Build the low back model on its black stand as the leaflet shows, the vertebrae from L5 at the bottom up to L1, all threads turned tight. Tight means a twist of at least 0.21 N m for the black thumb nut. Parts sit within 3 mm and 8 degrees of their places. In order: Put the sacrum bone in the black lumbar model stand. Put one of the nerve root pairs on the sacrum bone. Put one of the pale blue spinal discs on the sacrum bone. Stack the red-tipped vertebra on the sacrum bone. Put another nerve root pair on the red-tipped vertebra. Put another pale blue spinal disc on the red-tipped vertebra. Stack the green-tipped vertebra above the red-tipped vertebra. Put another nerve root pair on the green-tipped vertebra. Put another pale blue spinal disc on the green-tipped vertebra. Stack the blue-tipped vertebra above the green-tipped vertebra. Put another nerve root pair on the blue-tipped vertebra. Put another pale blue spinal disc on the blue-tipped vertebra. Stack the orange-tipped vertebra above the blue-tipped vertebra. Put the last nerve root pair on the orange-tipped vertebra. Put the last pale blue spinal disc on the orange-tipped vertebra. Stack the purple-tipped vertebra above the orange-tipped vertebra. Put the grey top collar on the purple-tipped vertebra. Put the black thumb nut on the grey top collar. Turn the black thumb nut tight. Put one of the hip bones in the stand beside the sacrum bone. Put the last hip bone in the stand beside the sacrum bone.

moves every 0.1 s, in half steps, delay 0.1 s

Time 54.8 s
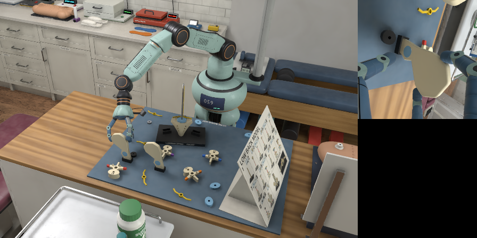C535 R446735549503571430451440437081t500454647i543524647m457524647e503646639

Rt500504499i491497499m508497499
Rt500511498i482490497m519490497
Rt500519496i473485493m527485493
Ri473487493m527487493
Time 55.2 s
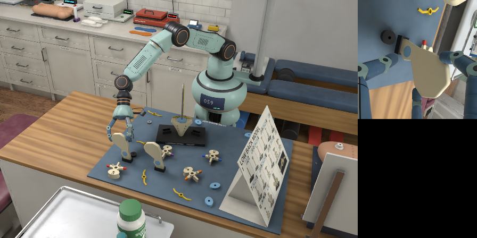C535 R446735549503571430451440437075t500459646i542522646m457523646e503646639

Rt500508498i474490494m526490494
Rt500485502i494505499m505502499
Ri493506499
Rt500487502i492506499m506502499
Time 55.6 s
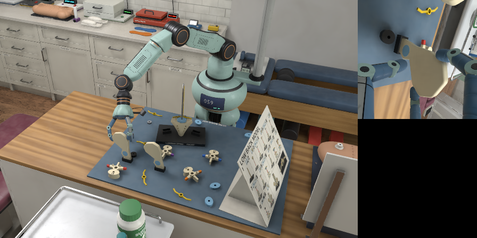C535 R446735549503571430451440437065t500470643i543517646m458518646e503646639

Ri491503498m509501498
Ri490501498m511501498
Ri489500498m512500498
Ri488499499m513499499
Ri487499499m514499499
